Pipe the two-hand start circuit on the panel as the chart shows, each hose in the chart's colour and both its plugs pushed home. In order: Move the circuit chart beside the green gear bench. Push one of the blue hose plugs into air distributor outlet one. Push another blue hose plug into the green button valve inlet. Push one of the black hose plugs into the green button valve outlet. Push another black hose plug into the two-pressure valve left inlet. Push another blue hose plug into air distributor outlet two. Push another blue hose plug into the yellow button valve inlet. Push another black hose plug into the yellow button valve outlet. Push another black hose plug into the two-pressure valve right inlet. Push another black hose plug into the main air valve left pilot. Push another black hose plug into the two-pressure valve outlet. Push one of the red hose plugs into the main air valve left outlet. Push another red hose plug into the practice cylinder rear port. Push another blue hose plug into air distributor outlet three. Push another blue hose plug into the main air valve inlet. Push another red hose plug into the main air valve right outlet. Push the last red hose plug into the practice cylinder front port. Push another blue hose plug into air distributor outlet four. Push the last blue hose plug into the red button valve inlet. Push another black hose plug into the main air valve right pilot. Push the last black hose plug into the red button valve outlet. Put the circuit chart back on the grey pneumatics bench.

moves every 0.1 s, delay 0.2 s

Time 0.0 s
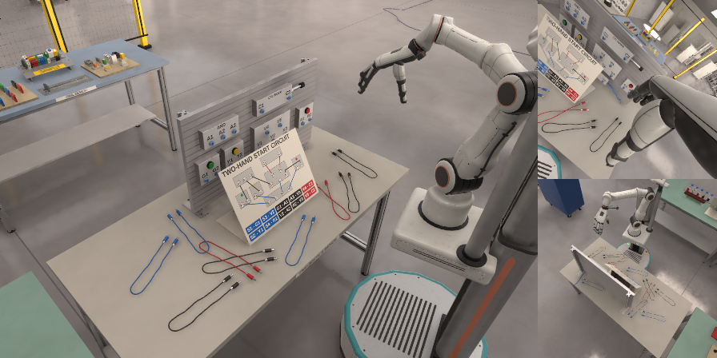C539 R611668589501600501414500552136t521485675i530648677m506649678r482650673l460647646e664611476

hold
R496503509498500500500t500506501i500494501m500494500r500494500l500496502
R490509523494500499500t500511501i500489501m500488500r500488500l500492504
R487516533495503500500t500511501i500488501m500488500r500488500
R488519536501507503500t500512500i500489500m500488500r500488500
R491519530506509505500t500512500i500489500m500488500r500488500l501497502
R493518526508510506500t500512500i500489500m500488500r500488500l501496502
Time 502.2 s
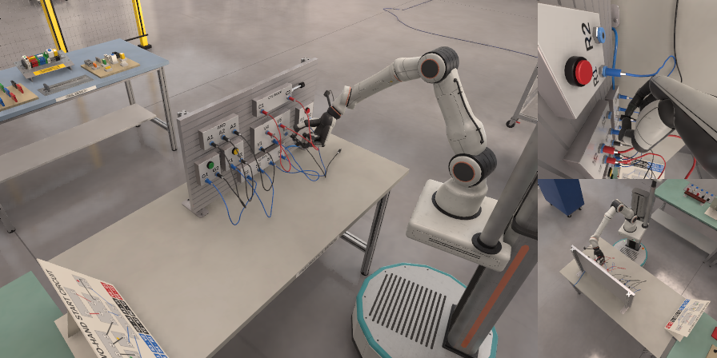C539 R528729605405515474516599500000t525552655i526579657m509564589r486561580l469560572e640624553

R497499502
R496499503
R496498504
R497498503
R498499502
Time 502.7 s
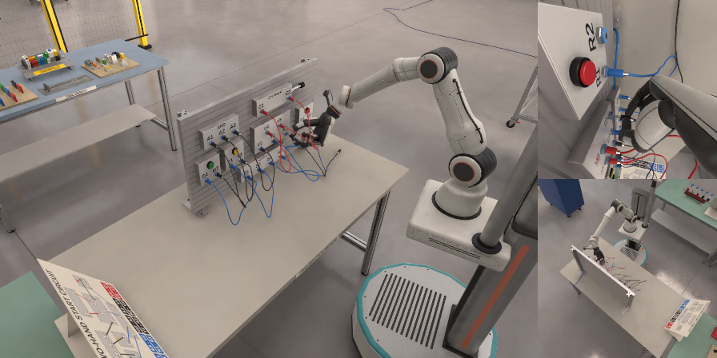C539 R527729606405515474516599500000t525552655i526579657m509564589r486561580l469560572e639626554

R498499501
R498499502
hold
Rt501506497i501494497
Rt501507497i501493497
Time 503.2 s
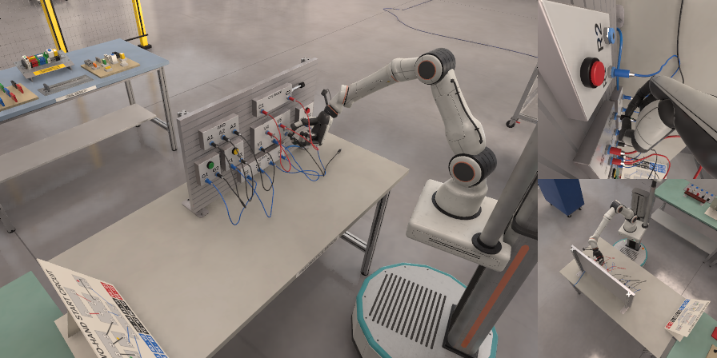C539 R525729607405515474516599500000t524552655i526579657m509564589r486561580l469560572e638626555

Rt501508496i502492496
Rt501509496i502491496
Rt501510495i502490495
Rt502511495i502489495
hold
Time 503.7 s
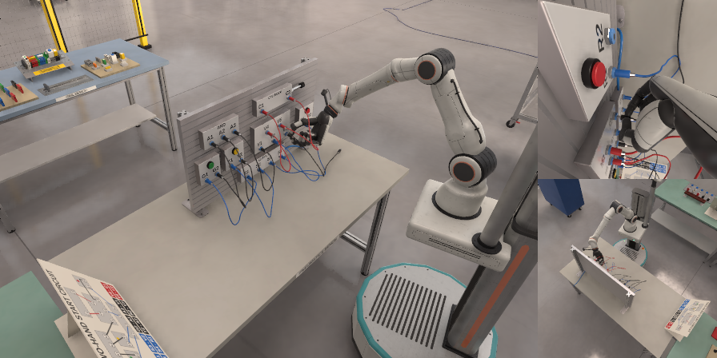C539 R525729607405515474516599500000t524552655i527579657m509564589r486561580l469560572e638626555

Rt502514493i502487493m500499501
Rt503519490i503482489
Rt502520489
R500499500
R499499501i504481489
hold
R499499501
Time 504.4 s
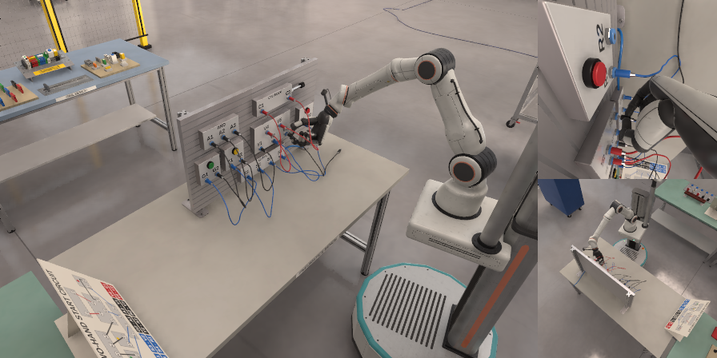C539 R525729607405515474516599500000t524552655i526578657m509563589r486561580l469560572e638626555

hold
R499499501
R497499503
R495499504
R494499506
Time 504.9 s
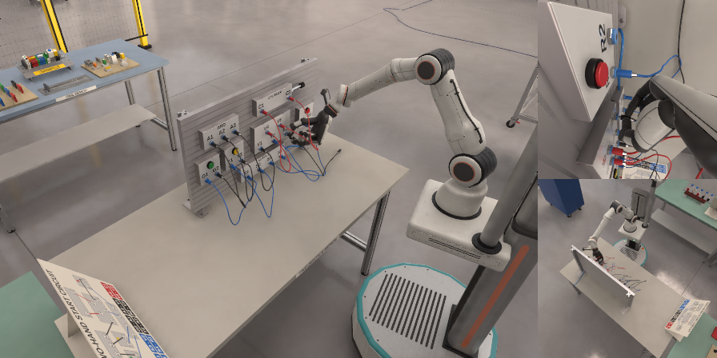C539 R525729608405515474516599500000t524552655i526578657m509563589r486561580l469560572e638627555

R493498506
R494498505
hold
hold
R499499500
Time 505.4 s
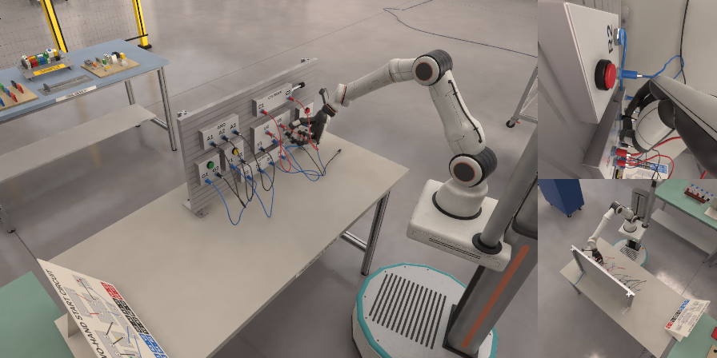C539 R523729609405516474516599499000t522553654i526579657m509563589r486561580l469560572e637628556

R502499498
R502498497
hold
R502499498
hold
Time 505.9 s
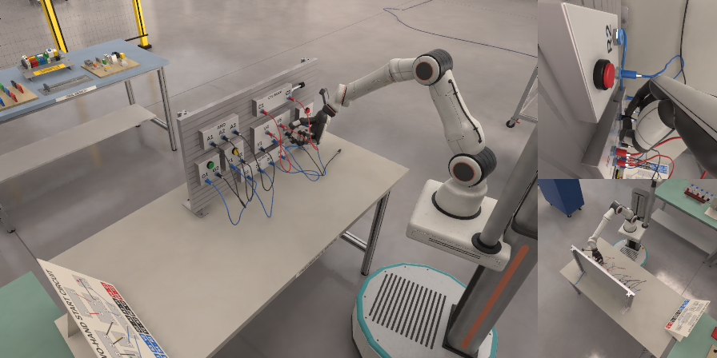C539 R523729609405515474516599500000t523553655i526579657m509563589r486561580l469560572e637628556

hold
Rt503514493i503488492m500500503r500499502l501499502
Rt502501498i501500497m500500506r500499506l501498504
Rt501493499i499509499m500496512r500495510l501497510
Rt500491500i498511500m500498512r500497511l501498506
Rt500490501i498511501m500500509r500499507l500499503
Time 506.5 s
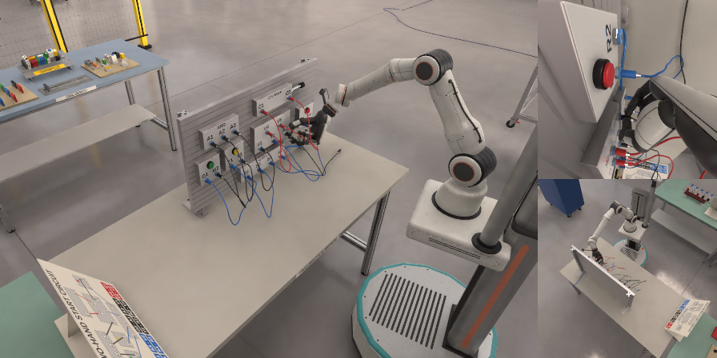C539 R523729609405515474516599500000t525552654i527579656m509563594r486559584l469558575e637627556

R501499500t500496501i499504501m500500503r500500503l500500502
Rm500501502r500500502
Rt500502500i500498500l500500502
Rl500500502
hold
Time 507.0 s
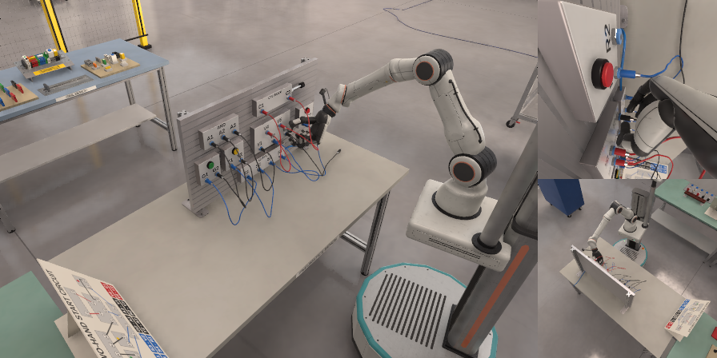C539 R524729609405515474516599500011t524543655i525590657m509561605r486557593l469556582e637627556

hold
Rl501499501
hold
R503498500
R510498503
R518497504
R525498497
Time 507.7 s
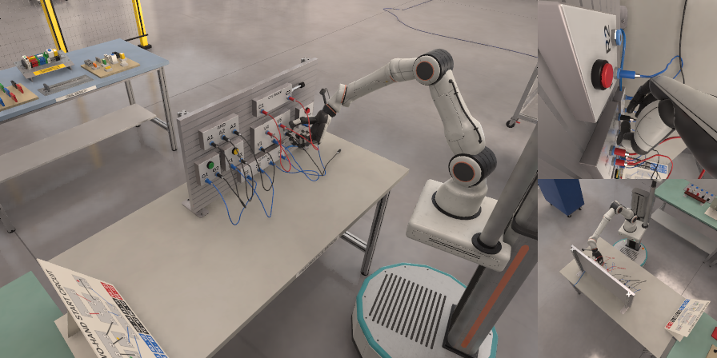C539 R524729609405515474516599500009t525545655i525589657m509562605r486557594l470555584e638627556

R529496488
R535487486501501495500
R541478490501503489500
R548475495503504484500
R550481500505505480500
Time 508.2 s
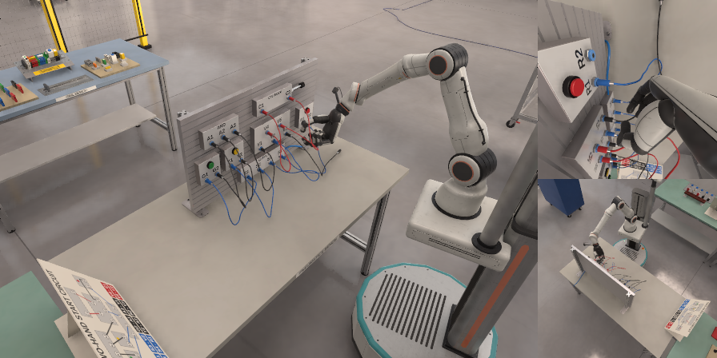C539 R540725606405520476521598500009t525545655i525589657m509562605r486557594l470555584e645621551

R547494508507506476500
R540508514509506474500
R533519519510505474500
R529524521511505474500
R529527522513507474500
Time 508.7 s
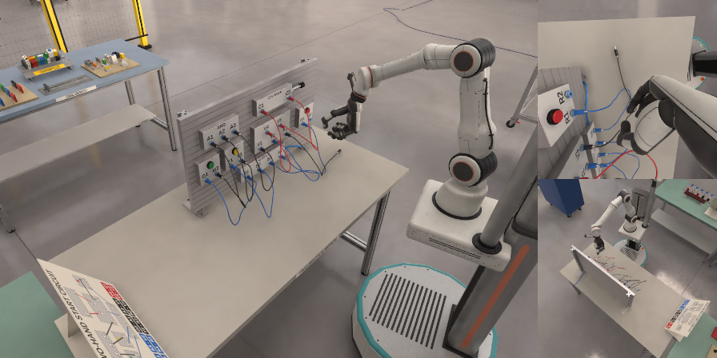C539 R567725611421561493561579508009t525545655i525589657m509562605r486557594l470555584e656612536

R530527521515509474500
R529529522516510474500
R526532523517510474500
R519536522517509475500
R512539519518508477500
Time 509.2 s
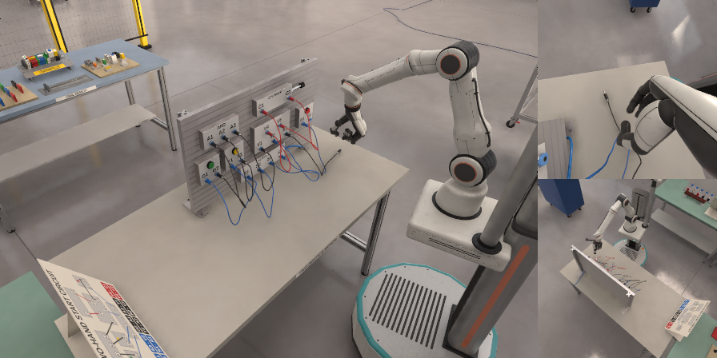C539 R585743625458588521591540512009t525545655i525589657m509562605r486557594l470555584e644617542

R505538515518507480500
R501533511516505484500
R499527507514504488500
R499521504512503491500
R499512502508501495500
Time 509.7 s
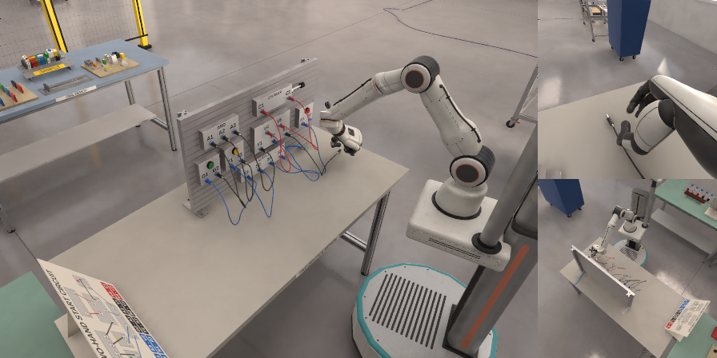C539 R590761634492587548600505508009t525545655i525589657m509562605r486557594l470555584e623635551

hold
hold
hold
hold
R500506510500501500500t500497500i500502500
R499512519
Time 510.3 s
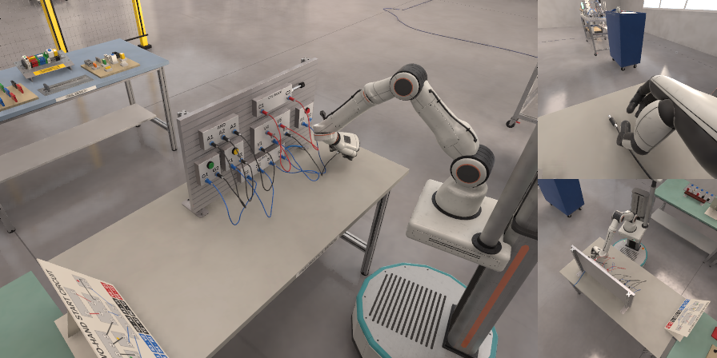C539 R590764635496584554600500507009t525545655i525589657m509562605r486557594l470555584e619639551

R498515524500502500500
R498514521
R499513513
R500511503
R501508499
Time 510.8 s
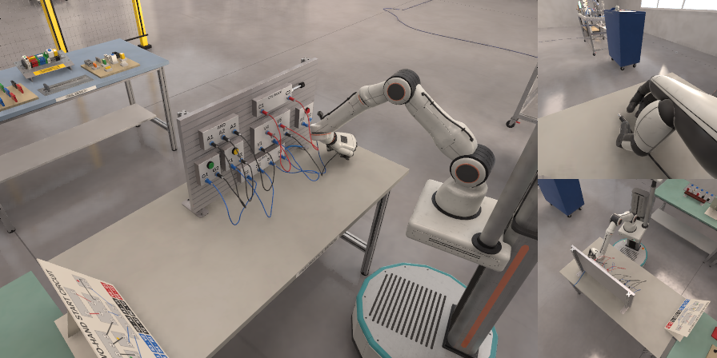C539 R589771644498584554600500505013t524542655i525591657m509562606r486557594l470555584e616648559

R501506499
R500504500
R500503500
hold
Ri499501500
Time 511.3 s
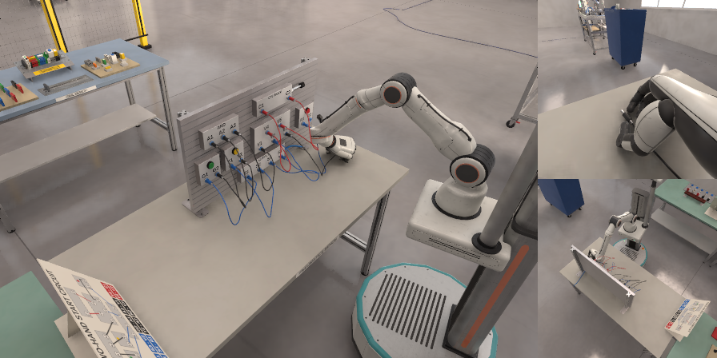C539 R589775645497584555600500505013t525542654i525591656m509562606r486557594l470555584e615650559

R501501499
hold
Rt499503500i500498500
Rt499505500i500496500
hold
Ri500496500
Ri500496501
Rt499502501i500496501
Rt500502500i501496500
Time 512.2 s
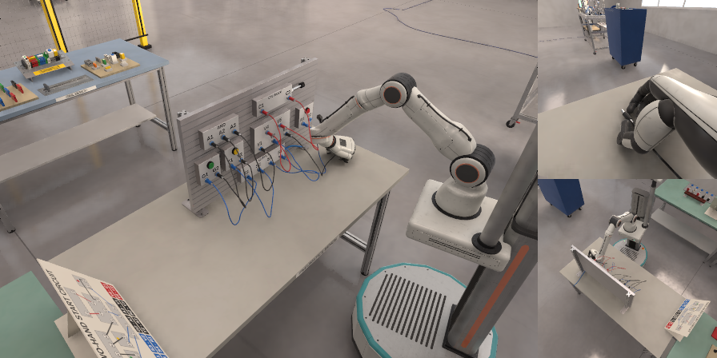C539 R589775645497584555600500505006t525547654i525587656m509562606r486557594l470555584e615650559

Rt500499500i500499500
Rt500504498i501496498m500500498r500501498l500500499
Rt500507497i501492496m500499495r500500496l501500496
Rt501510496i502490495r500500496l501501496
R501496499i501493497m500500495r500500496l501501496
